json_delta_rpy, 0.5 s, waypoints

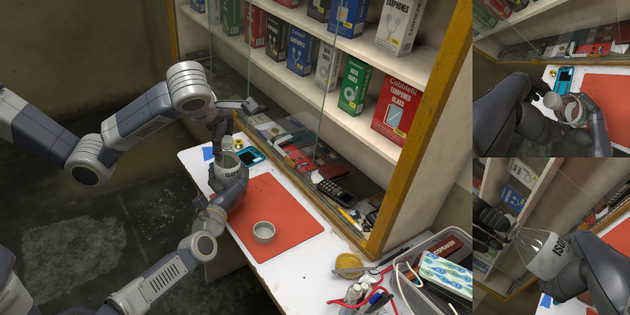R 578 36 101, 23 97 7, 97 -23 8, 32, tips 17 25 123, 21 75 124, 5 69 122, -12 71 120, -28 78 108. L 555 -2 196, 1 -1 -100, -71 -71 0, 62, tips 19 -14 125, 20 -87 124, 4 -96 124, -13 -94 122, -27 -92 108. Camera 263 -586 699, 38 67 -63, 87 -49 0

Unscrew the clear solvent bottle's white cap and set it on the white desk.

{"right": {"position": {"x": -0.3, "y": 0.6, "z": -2.6}, "rotation": {"roll": -0.1, "pitch": 0.3, "yaw": -0.1}, "grip": 0.18, "thumb": {"thumb_x": -0.5, "thumb_y": 36.4, "thumb_z": -13.0}, "index": {"index_x": 0.3, "index_y": -20.9, "index_z": -3.7}, "middle": {"middle_x": 0.2, "middle_y": -9.0, "middle_z": -4.1}, "ring": {"ring_x": 0.3, "ring_y": -3.7, "ring_z": -1.0}, "little": {"little_x": 1.5, "little_y": -4.4, "little_z": 0.1}}, "left": {"position": {"x": -0.1, "y": -0.3, "z": 0.4}, "rotation": {"roll": 0.0, "pitch": 0.0, "yaw": -0.1}, "grip": 0.54, "thumb": {"thumb_x": -3.7, "thumb_y": 0.8, "thumb_z": 0.0}, "index": {"index_x": 0.0, "index_y": 8.0, "index_z": 0.0}, "middle": {"middle_x": 0.5, "middle_y": 14.7, "middle_z": 0.9}, "ring": {"ring_x": 0.0, "ring_y": 12.5, "ring_z": 0.0}, "little": {"little_x": -1.0, "little_y": 5.3, "little_z": 1.0}}}
